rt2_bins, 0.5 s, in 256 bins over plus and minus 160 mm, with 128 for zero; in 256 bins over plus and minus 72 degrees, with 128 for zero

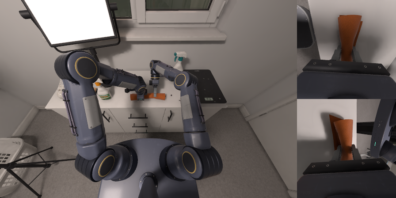R 505 -51 33, -67 1 -75, -75 0 67, 32. L 495 54 23, 27 0 -96, 96 1 27, 33. Base. Head 0 56. Camera 45 0 663, 56 0 -83, 0 -100 0

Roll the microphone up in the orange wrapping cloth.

0 128 128 128 128 126 128 135 128 128 128 128 129 128 193 128 128 128 128 128
